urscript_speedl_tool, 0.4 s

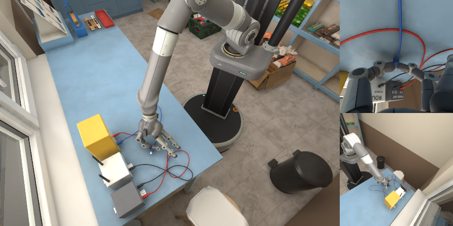R -91 787 307, 0 89 -45, 96 -13 -25, 3, tips 0 -15 158, 30 125 156, 0 11 159, -30 125 157. Camera 1561, 0 84 55, 100 0 0

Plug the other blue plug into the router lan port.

speedl(in_tool([0.001, 0.026, 0.001, 0.02, -0.01, -0.01]), a=5)
rq_move(245)
set_thumb([0.000, 0.000, 0.000])
set_index([0.000, 0.000, 0.000])
set_middle([0.000, 0.003, 0.003])
set_ring([0.000, 0.000, 0.000])
